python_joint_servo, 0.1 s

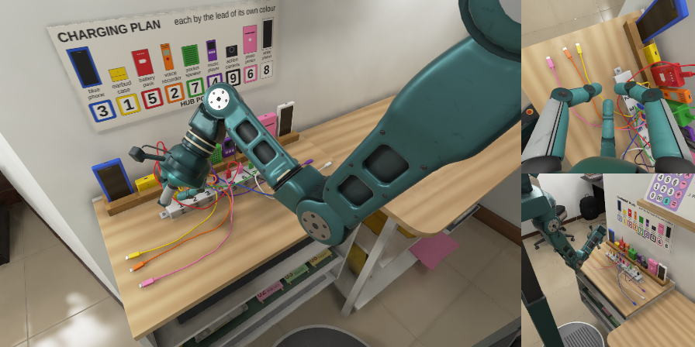R joints -13 13 106 50 -106 74, 470 206 146, 38 30 -88, 63 -78 0, 23, tips 0 -20 152, 17 10 152, -17 10 153. Torso joints 765. Base. Camera 10 283 592, 61 -42 -67, -55 -83 1
arm.servo_j([-0.230, 0.221, 1.845, 0.875, -1.843, 1.286])
arm.gripper.move(0.023)
arm.move_thumb(0.000, -0.020, 0.152)
arm.move_index(0.017, 0.010, 0.152)
arm.move_middle(-0.017, 0.010, 0.153)
torso.move(0.765)
base.move(0.000, 0.000, 0.000)

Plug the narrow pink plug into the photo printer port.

arm.servo_j([-0.201, 0.147, 1.816, 1.037, -1.734, 1.395])
arm.move_thumb(0.000, -0.021, 0.153)
arm.move_index(0.018, 0.010, 0.153)
